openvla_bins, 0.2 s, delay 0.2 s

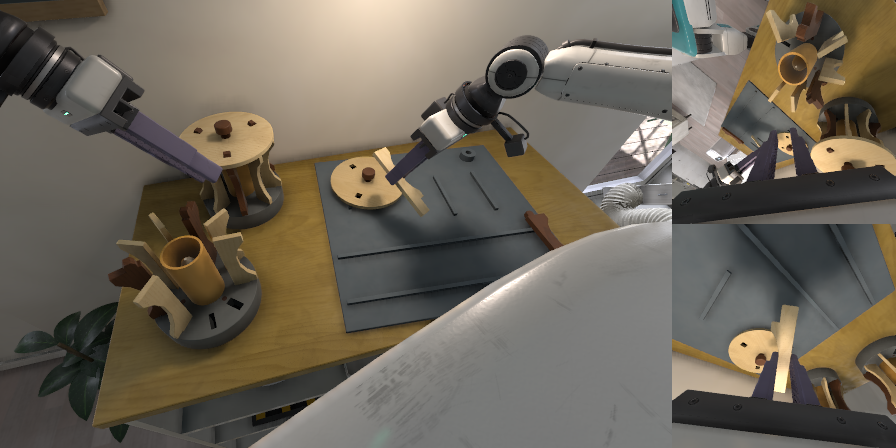R 121 -98 601, -42 39 82, -69 44 -57, 21. L -185 -74 431, 54 40 74, -77 -12 63, 23. Base. Head -32 50. Camera 532, 0 -64 -77

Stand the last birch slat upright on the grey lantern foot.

99 131 114 149 109 115 0 126 122 127 121 132 109 46 128 128 128 128 128
